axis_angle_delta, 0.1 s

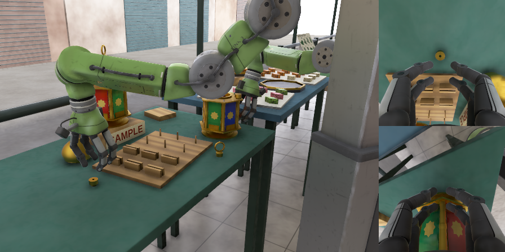R 489 -43 48, -6 36 -93, -98 -18 -1, 16, tips 19 -16 146, 18 16 147, -18 16 147, -18 -16 147. L 279 516 59, 8 -10 -99, 78 62 0, 33, tips 19 25 147, 18 -25 146, -18 -25 146, -18 24 146. Base. Camera -495 582 422, 87 -37 -34, -39 -92 0

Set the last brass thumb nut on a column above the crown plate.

right position: 0.0 0.0 0.0; gripper: 1.6; thumb: 0.0 0.0 0.0; index: 0.0 0.0 0.0; middle: 0.0 0.0 0.0; ring: 0.0 0.0 0.0
left position: 0.0 0.0 -0.5; rotation: 0.81 -0.22 -0.55 0.2; gripper: 3.4; index: 0.0 0.0 0.0; middle: 0.0 0.1 0.0; ring: 0.0 0.0 0.0
